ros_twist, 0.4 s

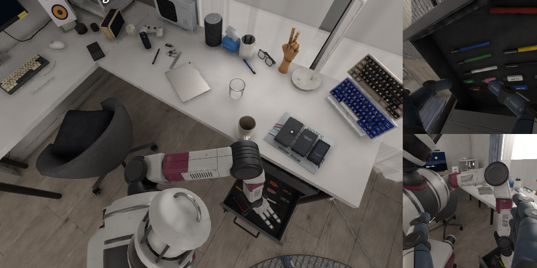R 496 -110 647, -28 96 -7, 96 29 1, 126, tips 0 -75 145, 23 74 147, 0 74 147, -23 74 147. L 668 63 137, 36 -17 -92, -27 92 -28, 54, tips 0 38 137, 23 -103 129, 0 -34 134, -23 -99 132. Camera 410 40 1250, 2 41 -91, 98 -20 -7

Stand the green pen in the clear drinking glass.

right_twist: {linear: {x: 0.000, y: 0.000, z: 0.000}, angular: {x: 0.00, y: 0.00, z: 0.00}}
right_gripper: {position: 0.126}
right_thumb: {thumb_x: 0.000, thumb_y: 0.000, thumb_z: 0.000}
right_index: {index_x: 0.000, index_y: 0.000, index_z: 0.000}
right_middle: {middle_x: 0.000, middle_y: 0.000, middle_z: 0.000}
right_ring: {ring_x: 0.000, ring_y: 0.000, ring_z: 0.000}
left_twist: {linear: {x: 0.045, y: 0.014, z: -0.051}, angular: {x: 0.21, y: 0.08, z: -0.63}}
left_gripper: {position: 0.040}
left_thumb: {thumb_x: 0.000, thumb_y: -0.007, thumb_z: 0.000}
left_index: {index_x: 0.000, index_y: 0.005, index_z: 0.005}
left_middle: {middle_x: 0.000, middle_y: 0.017, middle_z: -0.004}
left_ring: {ring_x: 0.000, ring_y: 0.002, ring_z: 0.002}
